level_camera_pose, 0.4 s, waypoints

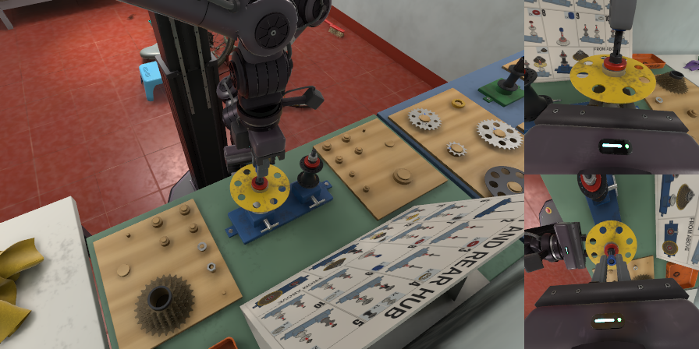R -2 453 366, 0 100 0, 33 0 -94, 16. L -3 554 369, 24 21 -95, -97 0 -25, 24. Base. Camera 653, 0 80 61, 100 0 0
R499613341500600500533500406016 L499639342524521405403500475024 B500500500

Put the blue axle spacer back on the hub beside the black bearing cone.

R500620341500600500533500406000 L499638342524521405403500475000
